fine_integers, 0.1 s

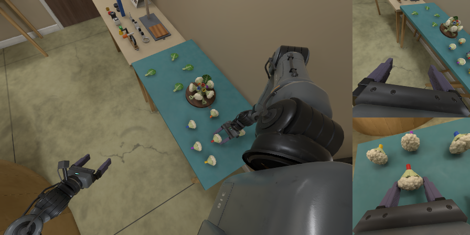R 90 -410 39, 34 55 -76, 85 -53 0, 60. L 538 41 257, 20 -72 -66, -94 -33 7, 94. Base. Camera 190 -52 919, 21 -36 -91, -87 -50 0
9026,-40958,3904,-23367,-13035,-8562,6041,53793,4127,25651,20320,-13950,8532,9400,0,0,0

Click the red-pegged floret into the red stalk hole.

9358,-41339,6903,-23677,-12192,-8401,5000,53796,4082,25653,20318,-13949,8534,9400,10,-4,1
